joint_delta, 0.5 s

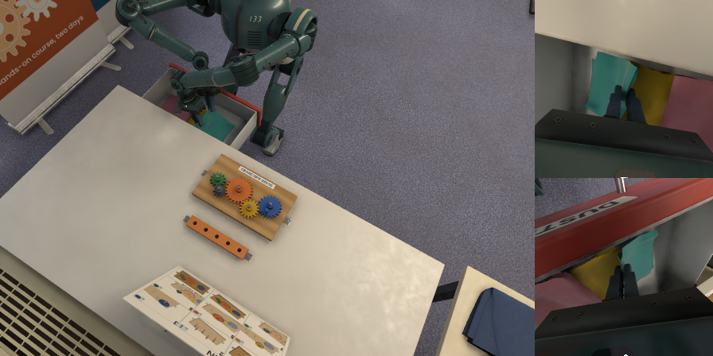R joints 99 26 -126 132 -139 50 -49, 338 -22 731, 31 36 -88, 1 92 38, 4. L joints 99 -11 -123 79 -82 79 84, 428 -23 728, 12 37 -92, -1 -93 -37, 11. Torso joints 258. Base. Camera 1040 584 1955, -40 -17 -90, -50 86 6

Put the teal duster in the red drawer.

R480537497508482506473502 L465487524465470523498495
